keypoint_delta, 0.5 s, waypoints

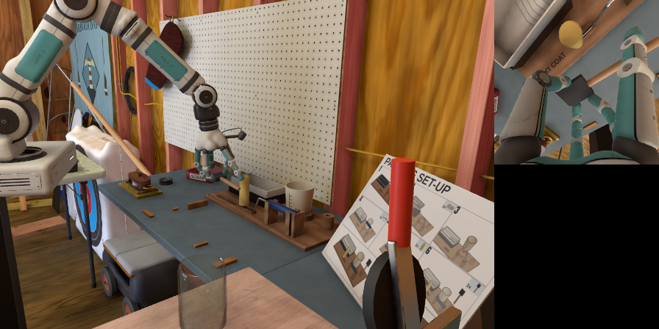R -92 349 1153, 14 99 6, -84 15 -52, 41, tips 0 -29 146, 100 -33 140, 17 24 146, -16 23 147, -89 -29 145. Base. Camera 480, 0 26 96, 100 -2 0

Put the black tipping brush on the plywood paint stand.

R560472430557457530577481588t500506498i501500500m498496498r503495498l500500500 B500500500
